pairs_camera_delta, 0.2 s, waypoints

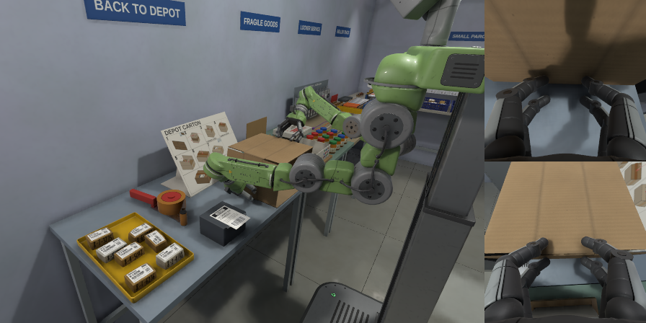R 211 -108 1284, -46 87 -20, -78 -28 56, 50, tips 19 -33 146, 18 33 147, -18 34 147, -18 -34 146. L 14 130 1122, 40 46 80, 78 28 -55, 50, tips 18 32 147, 18 -33 146, -18 -33 147, -18 33 147. Base. Camera 614, 3 -91 -41

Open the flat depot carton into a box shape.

R: position x=-24 y=+15 z=-27 rotation rx=+0.1 ry=+0.2 rz=-0.7 grip=+1 thumb thumb_x=+0 thumb_y=+0 thumb_z=+0 index index_x=+0 index_y=+1 index_z=+0 middle middle_x=+0 middle_y=+0 middle_z=+0 ring ring_x=+0 ring_y=+0 ring_z=+0 | L: position x=-12 y=-14 z=-23 rotation rx=+3.1 ry=+1.1 rz=-2.3 grip=+1 thumb thumb_x=+0 thumb_y=+0 thumb_z=+0 index index_x=+0 index_y=+0 index_z=+0 middle middle_x=+0 middle_y=+0 middle_z=+0 ring ring_x=+0 ring_y=+0 ring_z=+0 | base forward=+0 left=+0 turn_left=+0.0
